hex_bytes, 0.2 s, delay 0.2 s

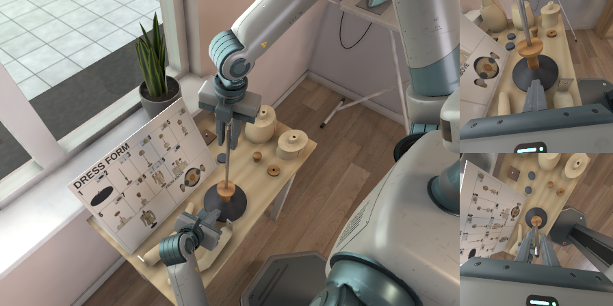R 17 605 469, 0 100 -1, 94 0 -34, 23. L -12 919 412, 36 66 66, 88 0 -47, 0. Base. Camera 948, 3 81 58, 100 -4 0

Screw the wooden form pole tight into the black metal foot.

7FC8077FE7FE80A419D15800800800800800800FFE800800800
